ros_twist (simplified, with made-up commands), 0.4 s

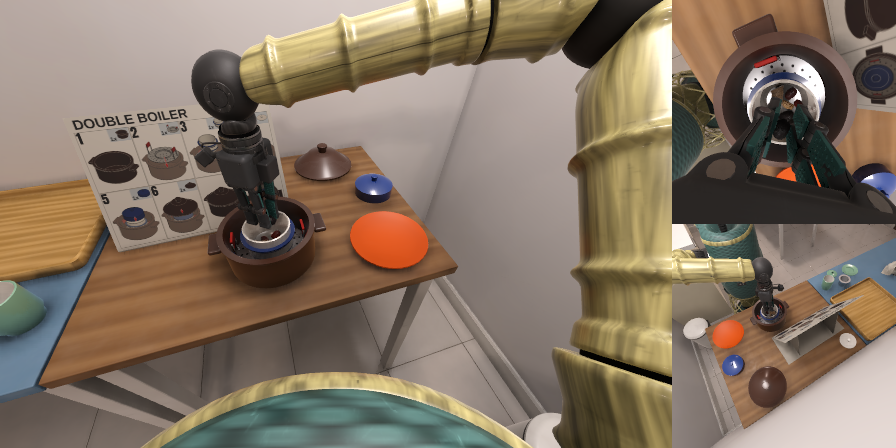R 510 143 131, 0 0 -100, 94 -35 0, 19. Head -1 44. Camera 132 -2 464, 72 -1 -69, -1 -100 0

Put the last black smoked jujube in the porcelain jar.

twist: {linear: {x: 0.000, y: -0.002, z: -0.010}, angular: {x: 0.00, y: 0.00, z: 0.00}}
gripper: {position: 0.014}
head: {pan: 0.00, tilt: 0.00}
